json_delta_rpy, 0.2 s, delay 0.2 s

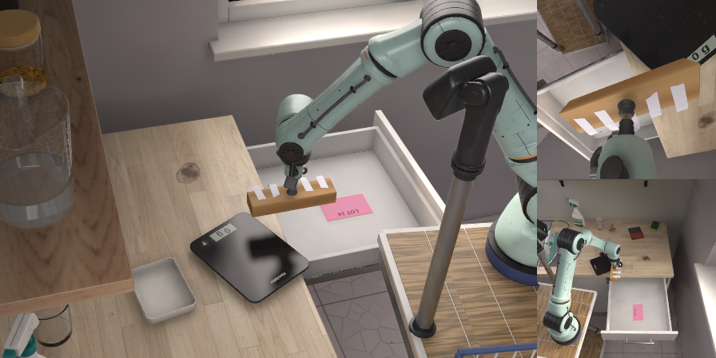R 449 412 257, 0 0 -100, 0 100 0, 0. Camera -746 657 1369, 74 -12 -66, -13 -99 4

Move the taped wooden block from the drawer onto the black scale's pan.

{"arm": {"position": {"x": -33.3, "y": 28.5, "z": -3.0}}}
